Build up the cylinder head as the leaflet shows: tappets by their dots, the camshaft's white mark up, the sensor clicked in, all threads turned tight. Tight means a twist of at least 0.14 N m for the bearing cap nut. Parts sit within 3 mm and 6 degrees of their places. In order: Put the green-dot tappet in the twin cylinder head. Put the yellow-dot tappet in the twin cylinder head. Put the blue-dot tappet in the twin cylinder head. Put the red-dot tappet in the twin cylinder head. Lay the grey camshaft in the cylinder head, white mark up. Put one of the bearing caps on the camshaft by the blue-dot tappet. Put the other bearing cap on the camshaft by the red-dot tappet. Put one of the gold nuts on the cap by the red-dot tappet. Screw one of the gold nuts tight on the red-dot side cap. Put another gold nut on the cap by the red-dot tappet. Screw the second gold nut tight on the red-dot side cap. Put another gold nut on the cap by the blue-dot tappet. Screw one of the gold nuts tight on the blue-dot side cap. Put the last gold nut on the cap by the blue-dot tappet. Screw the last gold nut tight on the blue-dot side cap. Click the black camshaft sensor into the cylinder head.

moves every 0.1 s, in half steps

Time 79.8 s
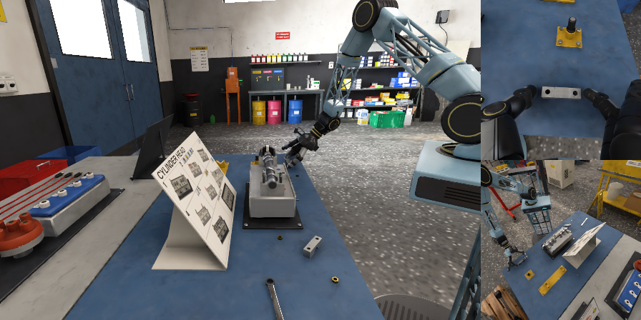C519 R559609556433575504503498600086t500444676i530623658m500553678r470624658e622452508

Rm500495500
Rt500504500m500495500
Rt500504500m500495500
Rt500504500m500495500
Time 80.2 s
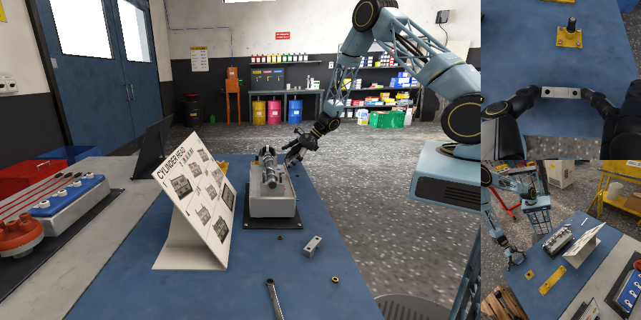C519 R559609556433575504503498600076t500448676i530623658m500547678r470624658e622452508

Rt500504500m500495500
Rt500505500m500495500
Rt500505500m500499500
Rt500503499i500501499m500495499r500500499
Rt500508499i500498502m500486498r500497503
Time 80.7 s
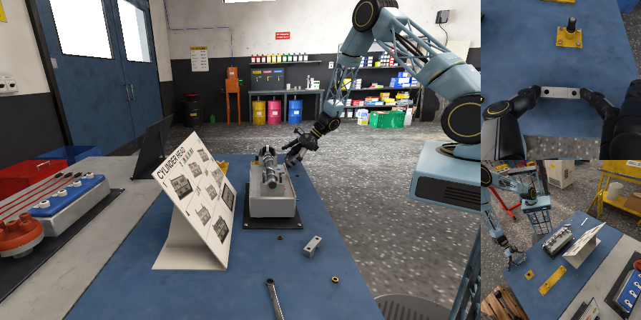C519 R559609556433575504503498600071t500451676i530623659m500545678r470623659e622452508

Rt500513498i500494505m500476496r500493506
Rt500514498i500491507m500476495r500492507
Rt500517497i500491507m500476495r500491507
R500494500i500493505r500492506
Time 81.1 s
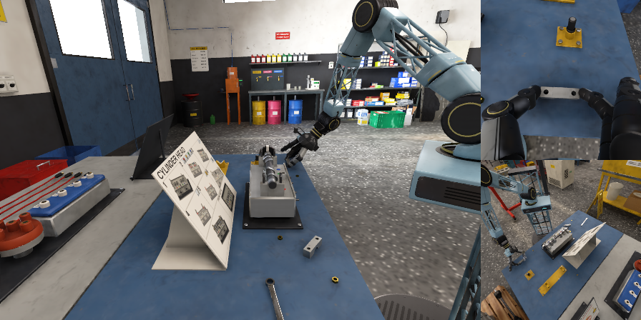C519 R559609556433575504503498600068t500452676i530611669m500543678r470614666e622452508

R500486500r500494504
R496468495500496500500t500516498i500499501
R494450489500490500500
R488424479500476500500
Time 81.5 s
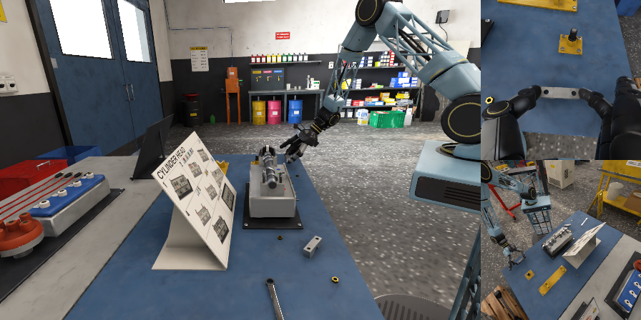C519 R558601555433575501499497600068t500452676i530608671m500543678r470604673e623448505

R483406470500464500500
R476392460500454500500
R471386454499446498500e494458445
R469384453499444498500e490464449
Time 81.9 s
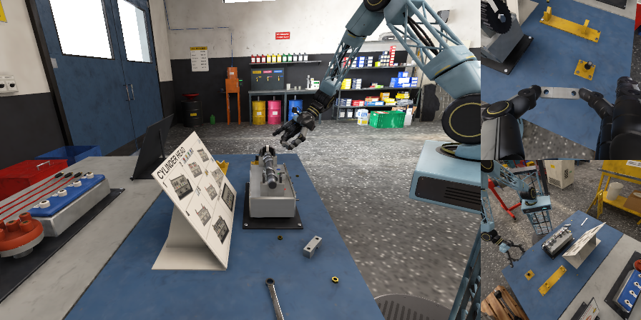C519 R554580546437575480466497594068t500452676i530608670m500543678r470604673e625438494

R468384451497442500500e490470456
R467392447497442500500e491478463
R462402441497442500500
R454428424497442500500
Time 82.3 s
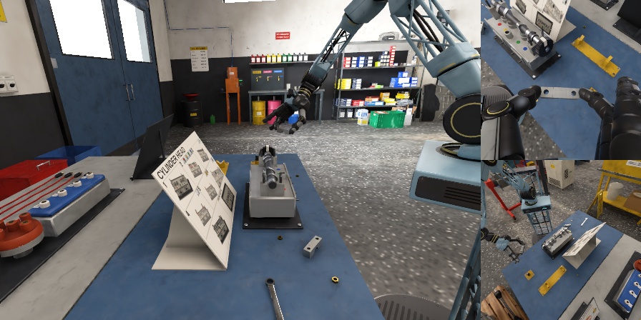C519 R547559534450575457433498574068t500452676i530608670m500543678r470604673e623433485

R446452410498440501500
R439480395498440501500
R432496388497442500500
R431510386497444500500
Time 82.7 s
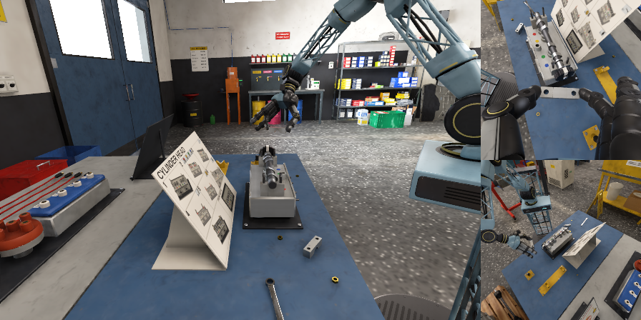C519 R536555513471575440409498541068t500452676i530608670m500543678r470604673e616434482

R435518391500444500500e435526486
R444524402500450500500
R452528415499458498500
R468528444497472500500
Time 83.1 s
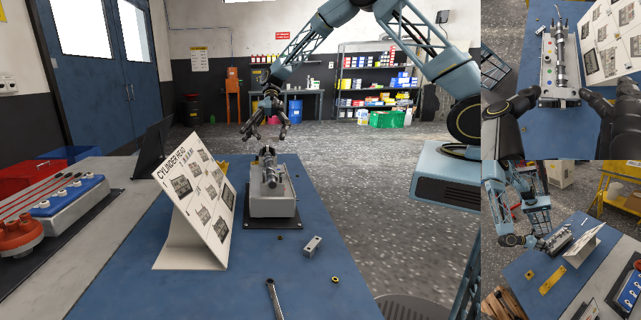C519 R525560493493574434400498509068t500452676i530608670m500543678r470604673e603439480

R480524469498484501500
R493514488
R498506494
R502502499
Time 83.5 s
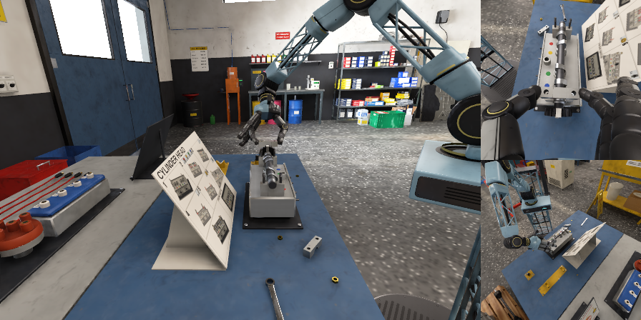C519 R524563491495574433400498505068t500452676i530608670m500543678r470604673e600442480

hold
hold
hold
R500506500
R499512498
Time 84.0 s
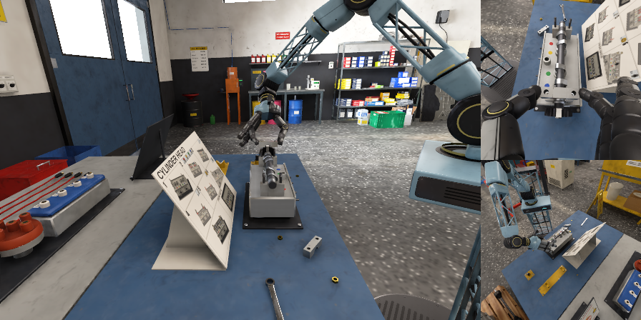C519 R524563491495574433400498505068t500452676i530608670m500543678r470604673e600442480

R499520498
R499526498
R500530500
R500528500
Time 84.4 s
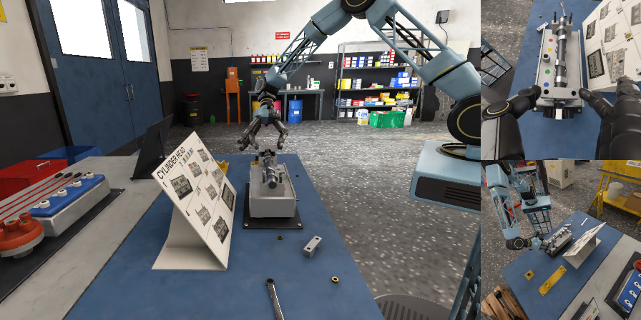C519 R524568490495574433400498505068t500452676i530608670m500543678r470604673e598444482

R500526500
R500526500
R500520500
R500510500
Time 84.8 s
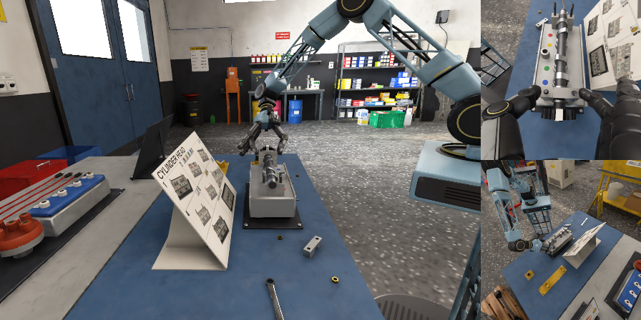C519 R524574490495574433400498505068t500452676i530608670m500543678r470604673e597446483

hold
hold
Rt500508499m500488498r500502499
Rt500501500m500500501r500501500
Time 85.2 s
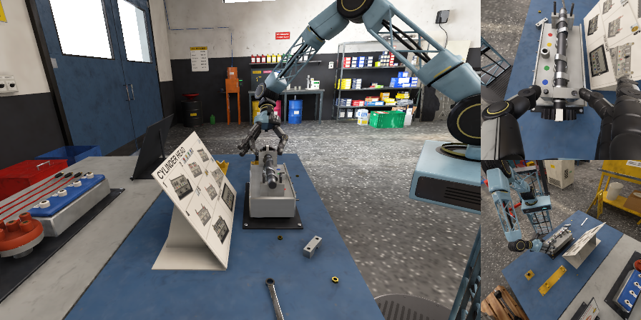C519 R524574490495574433400498505069t500452676i530608670m500543678r470604673e597446483

Rt500499500m500501500
hold
Rt500499500m500500499r500499501
Rt500499500i500501499m500501500r500500501
Rt500495500i500503498m500506500r500503498
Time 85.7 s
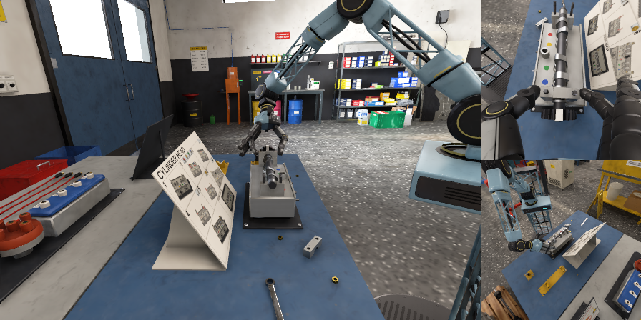C519 R524574490495574433400498505073t500450676i530608670m500546678r470604673e597446483

Rt500491500i500509493m500511500r500511492
Rt500491500i500510492r500508494
Rt500495500i500506495m500506500r500516488
Rt500499500i500507495r500513491
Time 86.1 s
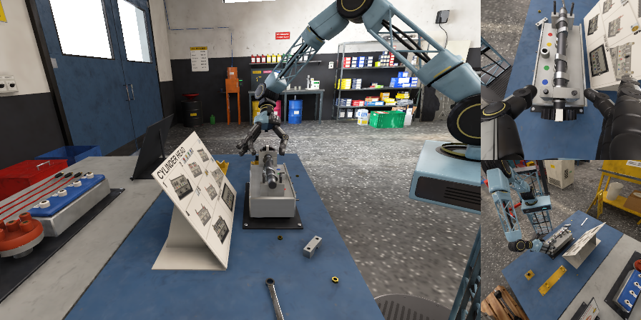C519 R524574490495574433400498505090t500442676i530613666m500556678r470609670e597446483

hold
R500496500i500505496r500505496
R500492500i500507494r500507494
R502482496500496500500
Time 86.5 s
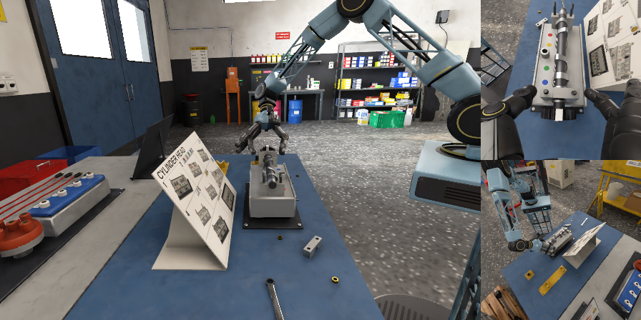C519 R524573490495574433400498505091t500442676i530620661m500556678r470621661e597446483

R502472490500488500500
R504464473500474500500i500502498
R505464452500456500500
R507468432499438498500e465502464
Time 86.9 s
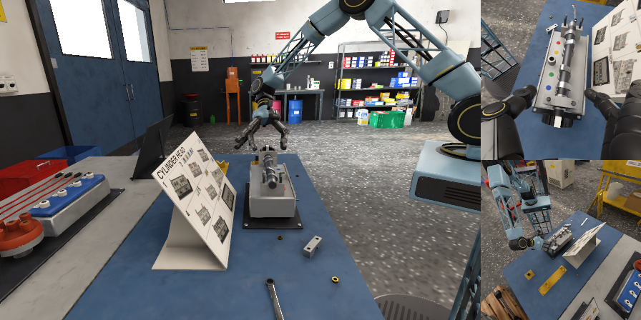C519 R525567485506574433401497488090t500442676i530623658m500556678r470624657e596444480

R507472420499426498500i500502498
R510474410499418498500i500503497
R511474409499416498500
R514476406497416497500
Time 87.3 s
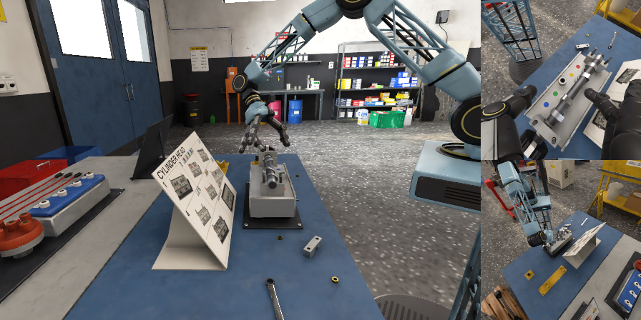C519 R528561469540574445421497439090t500442676i530622659m500556678r470624657e589444470

R513480405499416496500
R515486403499416496500
R515492401500416497500
R516496402499416498500
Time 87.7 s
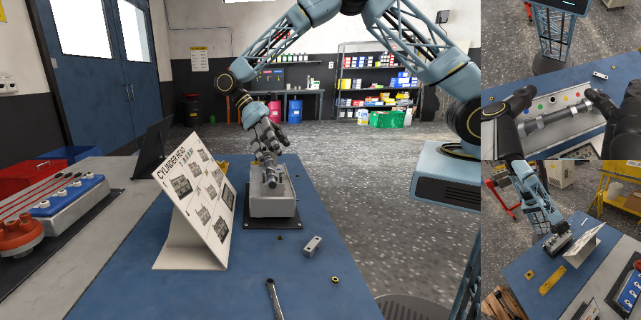C519 R531558451564573476468497405090t500442676i530622659m500556678r470624657e583443457

R518498401500416497500
R518498401500416497500e486486413
R519500400500416497500
R522500400500418497500
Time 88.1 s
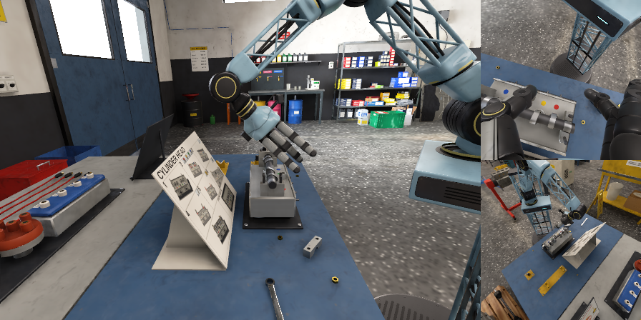C519 R535557432568572516526496404090t500442676i530622659m500556678r470624657e580440440

R523500402502418499500
R523500404502418499500
R523504404502418499500
R523514414502418499500
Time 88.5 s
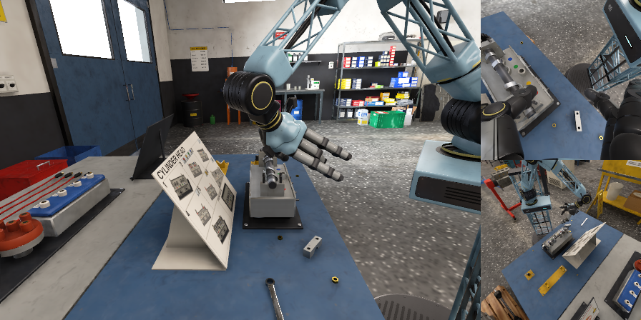C519 R539558413549570551575496434090t500442676i530622659m500556678r470624657e583437425

R522528426502418499500
R521548440502418499500
R517566451500418500500
R517578461500418500500
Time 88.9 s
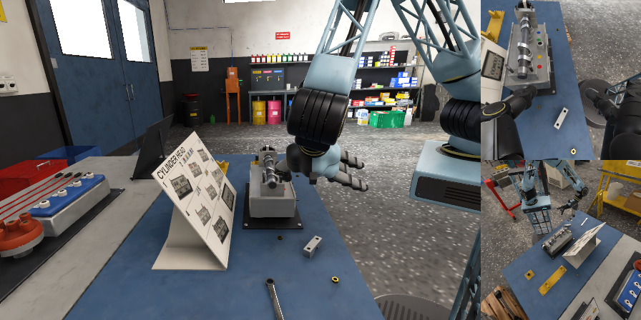C519 R542567401513569571599496486090t500442676i530622659m500556678r470624657e584435414

R516582466500418500500
R515584467500418500500
R515586470501420502500
R514584473500424503500
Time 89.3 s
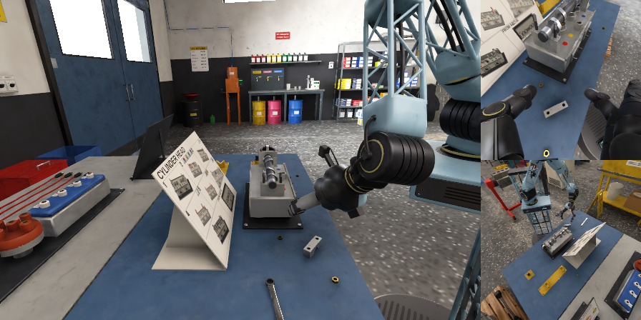C519 R544584394472568568590495542090t500442676i530622659m500556678r470624657e582438405

R512580477498430501500
R509568482498446501500
R508552491498466501500
R503534495497484500500
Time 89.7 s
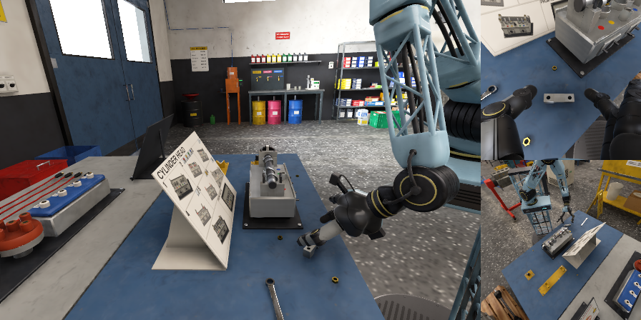C519 R546598389448568552567495574090t500442676i530622659m500556678r470624657e577444399

R501516502499494498500
R500506503
hold
hold
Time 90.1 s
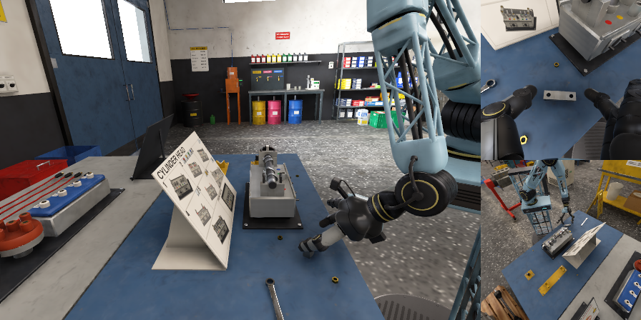C519 R546600389447569550565495576090t500442676i530622659m500556678r470624657e576446399

hold
R500506503
R500514503e484516500
R498526501e475528497
R498534501
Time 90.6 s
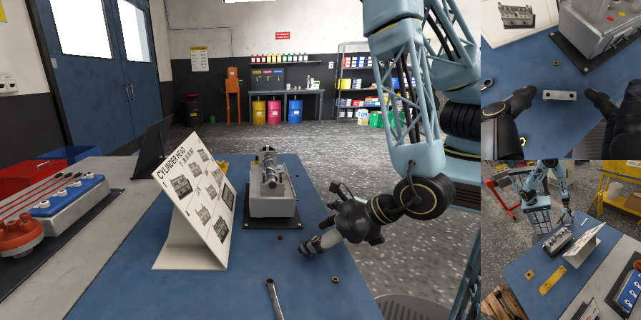C519 R546603389447569550565495576090t500442676i530622659m500556678r470624657e573449399

R498534501
R501526502
R501516502
R501508502
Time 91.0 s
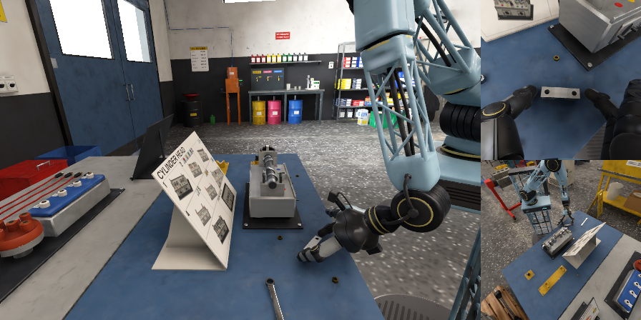C519 R546609390447569550565495576090t500442676i530622659m500556678r470624657e569454397

R500502500
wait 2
Rt500503500i500503497m500496500
Rt500505500m500495500
Rm500495500
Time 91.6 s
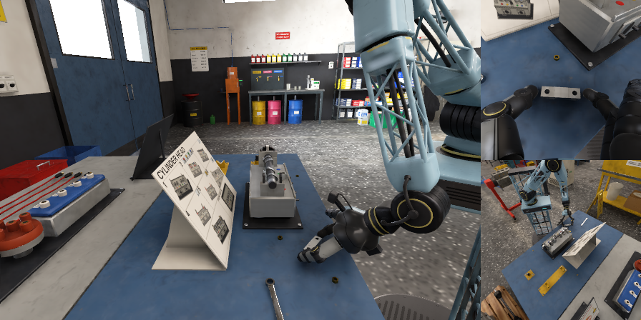C519 R546609390447569550565495576084t500445676i530622660m500553678r470624657e568454397

Rt500505500i500503497m500495500
Rt500505500m500495500
Rt500505500m500495500
Rt500505500m500495500
Rt500505500m500495500
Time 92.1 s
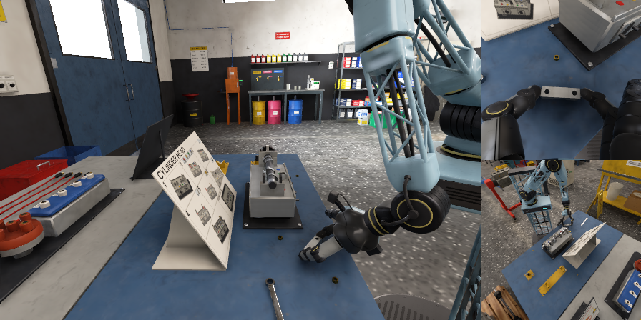C519 R546609390447569550565495576072t500451676i530621660m500546678r470624657e568454397

Rt500505500m500495500
Rt500503500
Rt500508499i500501499m500487498r500497503
Rt500514498i500497503m500478496r500493506
R500498500t500515497i500493505m500477495r500492506
R500492500t500517497i500492506m500476495r500492506
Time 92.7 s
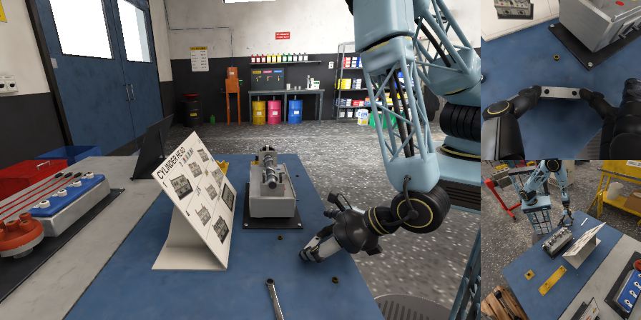C519 R546609390447569550565495576068t500453676i530615665m500544678r470617663e569454397

R500480503501502502500i500492506r500492506
R498462504501504502500i500492505r500492505
R495440507500512500500i500493504r500492505
R489416514500522500500i500496502r500492505
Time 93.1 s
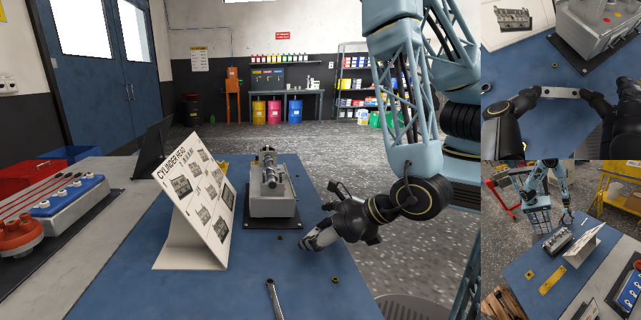C519 R545600391450568553569495572068t500453676i530606671m500544678r470608669e574448399

R484400521500532500500i500494503r500492505e566428544
R477388526500538500500i500493504r500492505e570430549
R474384529500544500500r500493504e568438546
R474382531500546500500i500495503
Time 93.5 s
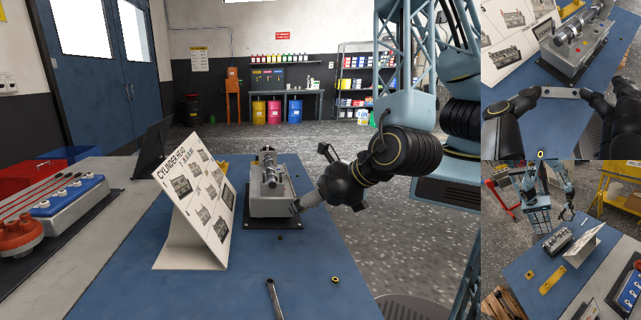C519 R541577396465568564586496551068t500453676i530599675m500544678r470599675e588434408

R469392538500546500500
R461408550502546499500
R448434566502546499500
R436464583502546499500
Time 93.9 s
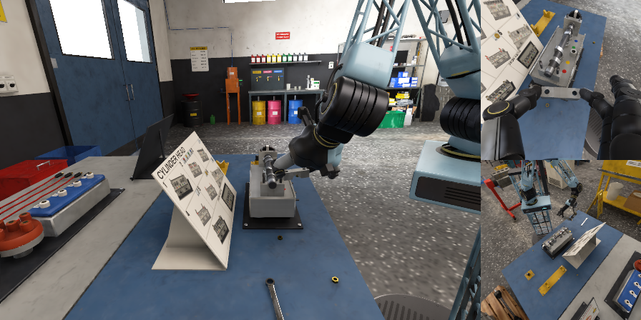C519 R532560407488569572598495521068t500453676i530597676m500544678r470598675e595428415

R432488591501542502500
R437504587501538502500
R452510565501528502500
R472516538503516500500
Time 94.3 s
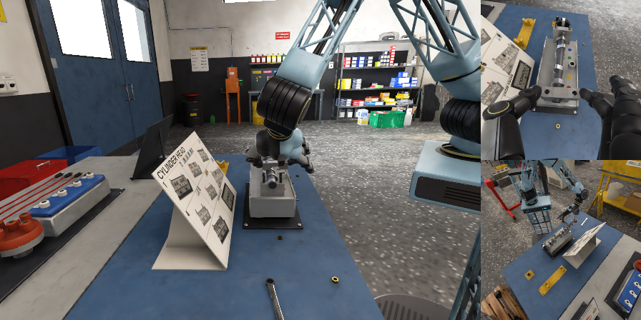C519 R521561422506569573600495497068t500453676i530597676m500544678r470598675e586434421

R487514518503508500500
R495510507
hold
hold
